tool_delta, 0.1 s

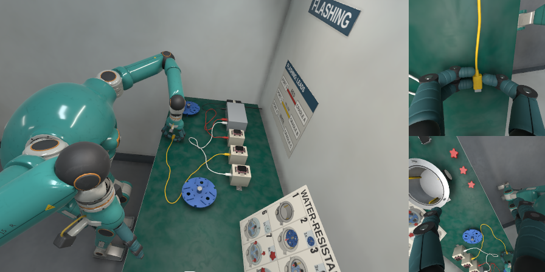R -155 491 207, -1 100 0, -89 0 46, 126, tips 0 -75 146, 12 74 147, -12 74 147. L -90 768 839, -9 100 2, -97 -9 21, 12, tips 0 17 129, 12 -11 130, -12 -13 131. Base. Camera 769, 7 65 75, 99 -10 0

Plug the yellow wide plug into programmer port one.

R500500500i500500500 L499500501500500500501t500502500i500505500m500499500
